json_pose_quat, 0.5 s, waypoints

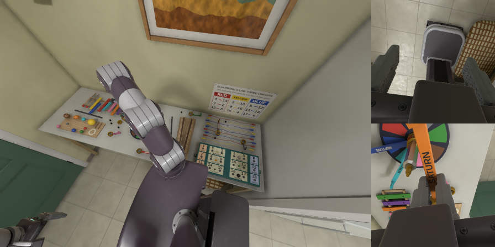R 436 -429 234, 14 2 -99, -12 99 0, 13. L 424 160 312, 0 0 -100, 0 -100 0, 94. Base. Head -75 58. Camera -38 -67 923, 14 -51 -85, -97 -26 0
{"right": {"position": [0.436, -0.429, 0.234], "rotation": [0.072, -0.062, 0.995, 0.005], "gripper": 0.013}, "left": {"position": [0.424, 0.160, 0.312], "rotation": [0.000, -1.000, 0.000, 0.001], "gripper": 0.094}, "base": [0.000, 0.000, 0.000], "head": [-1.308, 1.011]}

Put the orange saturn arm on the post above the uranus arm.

{"right": {"position": [0.399, -0.479, 0.203], "rotation": [0.073, -0.061, 0.995, 0.005], "gripper": 0.000}, "left": {"position": [0.423, 0.159, 0.312], "rotation": [0.000, -1.000, 0.000, 0.000]}}
